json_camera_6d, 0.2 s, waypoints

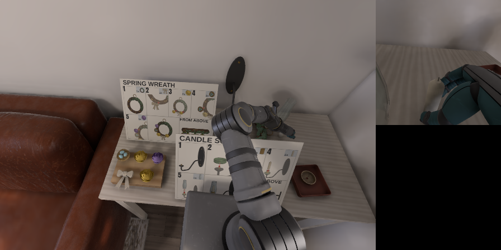R 465 30 864, 34 14 93, 78 52 -36, 37, tips 13 14 104, 18 64 106, 3 64 105. Base. Camera 776, 0 -58 -82
{"arm": {"position": [0.465, 0.030, 0.864], "rotation": [0.532, -0.844, -0.065, 0.776, 0.517, -0.361], "gripper": 0.037, "thumb": [0.013, 0.014, 0.104], "index": [0.018, 0.064, 0.106], "middle": [0.003, 0.064, 0.105]}, "base": [0.000, 0.000, 0.000]}

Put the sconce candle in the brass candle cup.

{"arm": {"position": [0.465, 0.030, 0.866], "rotation": [0.531, -0.845, -0.068, 0.777, 0.517, -0.358], "gripper": 0.037, "thumb": [0.013, 0.014, 0.104], "index": [0.018, 0.064, 0.106], "middle": [0.003, 0.064, 0.105]}, "base": [0.000, 0.000, 0.000]}
